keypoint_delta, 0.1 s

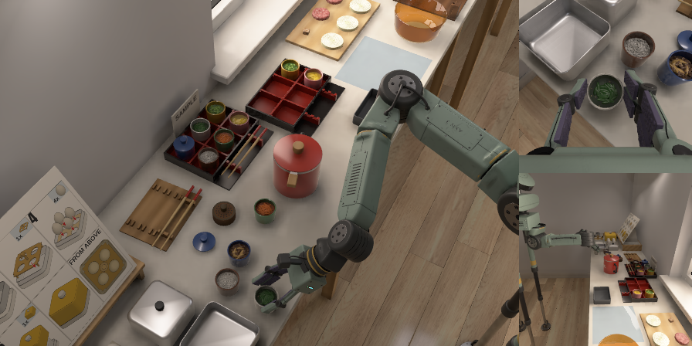R 22 1193 587, -67 73 -11, -17 -1 99, 53. Base. Camera 1247, 0 79 61, 100 -1 0

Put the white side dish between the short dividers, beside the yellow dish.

R500493501499500508501500492 B500500500
